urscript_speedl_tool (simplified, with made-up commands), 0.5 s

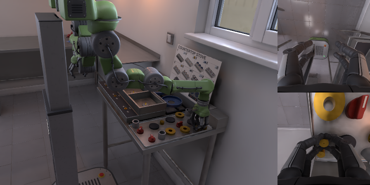R 373 711 1066, 0 100 0, -47 0 88, 0, tips 19 -5 146, 18 7 146, -18 7 146, -18 -5 146. L -402 608 1522, 0 100 0, 88 0 48, 60, tips 18 38 147, 18 -38 146, -18 -38 146, -18 38 146. Base. Camera 728, 2 43 90, 100 -5 0

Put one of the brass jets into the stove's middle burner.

right: speedl(in_tool([0.009, 0.028, -0.076, 0.00, 0.00, -0.26]), a=5)
right: rq_move(255)
right: set_thumb([0.000, 0.000, 0.000])
right: set_index([0.000, 0.000, 0.000])
right: set_middle([0.000, 0.000, 0.000])
right: set_ring([0.000, 0.000, 0.000])
left: speedl(in_tool([-0.001, 0.000, 0.000, 0.00, 0.00, 0.00]), a=5)
left: rq_move(134)
left: set_thumb([0.000, 0.000, 0.000])
left: set_index([0.000, 0.000, 0.000])
left: set_middle([0.000, 0.000, 0.000])
left: set_ring([0.000, 0.000, 0.000])
set_base([0.000, 0.000, 0.000])
